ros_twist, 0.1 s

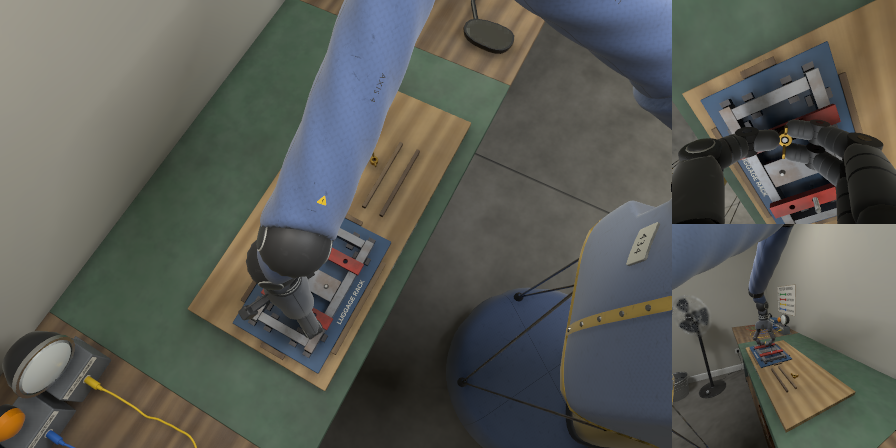R 653 158 53, 1 1 -100, 79 -61 0, 5, tips 0 -17 158, 15 11 159, -15 11 159. Base. Camera 470 322 992, 16 -33 -93, -95 -32 -5

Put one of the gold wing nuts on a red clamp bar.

twist: {linear: {x: 0.002, y: -0.001, z: 0.011}, angular: {x: 0.00, y: 0.00, z: 0.00}}
gripper: {position: 0.000}
thumb: {thumb_x: 0.000, thumb_y: -0.034, thumb_z: 0.015}
index: {index_x: 0.000, index_y: 0.047, index_z: 0.018}
middle: {middle_x: 0.000, middle_y: 0.036, middle_z: 0.011}
cmd_vel: {linear: {x: 0.000, y: 0.000}, angular: {z: 0.00}}
